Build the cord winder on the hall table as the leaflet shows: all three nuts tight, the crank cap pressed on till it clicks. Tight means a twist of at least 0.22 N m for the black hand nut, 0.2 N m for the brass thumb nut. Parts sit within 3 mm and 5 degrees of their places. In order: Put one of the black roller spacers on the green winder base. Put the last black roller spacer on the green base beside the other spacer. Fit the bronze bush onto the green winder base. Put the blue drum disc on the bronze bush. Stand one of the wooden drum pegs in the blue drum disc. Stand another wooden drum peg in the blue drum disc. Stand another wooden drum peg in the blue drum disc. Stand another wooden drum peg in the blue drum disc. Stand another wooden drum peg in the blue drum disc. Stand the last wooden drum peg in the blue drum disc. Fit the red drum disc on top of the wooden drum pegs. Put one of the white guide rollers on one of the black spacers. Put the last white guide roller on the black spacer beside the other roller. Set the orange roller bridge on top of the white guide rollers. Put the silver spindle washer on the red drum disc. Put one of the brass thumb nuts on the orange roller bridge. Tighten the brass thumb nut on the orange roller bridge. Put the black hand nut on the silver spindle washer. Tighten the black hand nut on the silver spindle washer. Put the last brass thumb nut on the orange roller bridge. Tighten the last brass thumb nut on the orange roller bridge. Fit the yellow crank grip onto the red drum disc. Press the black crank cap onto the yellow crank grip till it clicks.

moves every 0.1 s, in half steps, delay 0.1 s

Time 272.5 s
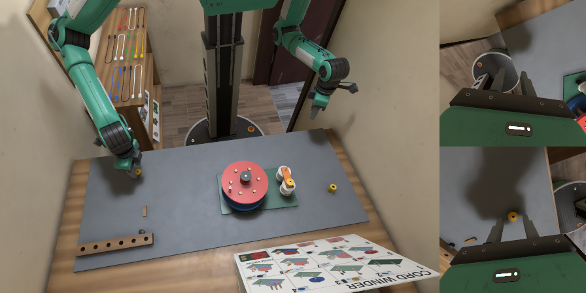C557 R419705354500600500508500600044e375617430 L592685408500600500463500407035e570651496

R502500502
R502510500
R502524500
R502528502
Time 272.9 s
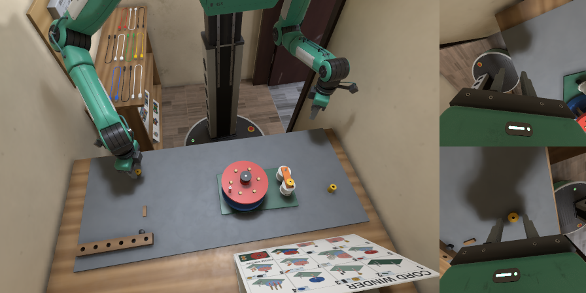C557 R419708354501600500508500600044e376618430 L592685408500600500463500407035e570651496

R502524502
R504514502
R502504502
hold
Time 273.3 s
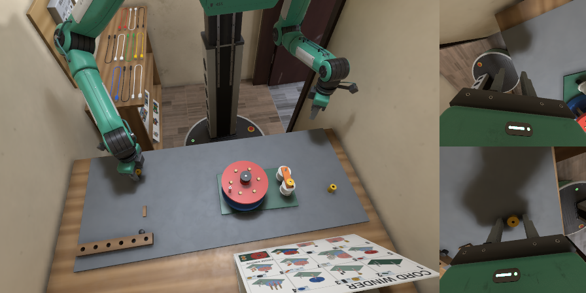C557 R419711354501600500508500600044e377620430 L592685408500600500463500407035e570651496

R500498502500500500468
hold
hold
hold
